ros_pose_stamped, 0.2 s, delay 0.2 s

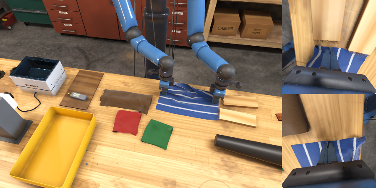R 442 113 894, 1 0 -100, -100 10 -1, 4. L 467 394 894, 0 1 -100, 100 -9 0, 4. Camera 1181 131 1799, -61 -13 -78, -16 99 -4
right_pose: {position: {x: 0.4421, y: 0.1128, z: 0.8936}, orientation: {x: -0.672, y: 0.740, z: -0.002, w: 0.003}}
right_gripper: {position: 0.0040}
left_pose: {position: {x: 0.4675, y: 0.3938, z: 0.8942}, orientation: {x: -0.738, y: -0.675, z: -0.002, w: 0.003}}
left_gripper: {position: 0.0044}

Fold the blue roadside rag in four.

right_pose: {position: {x: 0.4422, y: 0.1129, z: 0.8953}, orientation: {x: -0.672, y: 0.740, z: -0.006, w: 0.005}}
right_gripper: {position: 0.0000}
left_pose: {position: {x: 0.4674, y: 0.3940, z: 0.8959}, orientation: {x: -0.738, y: -0.675, z: -0.004, w: -0.001}}
left_gripper: {position: 0.0066}
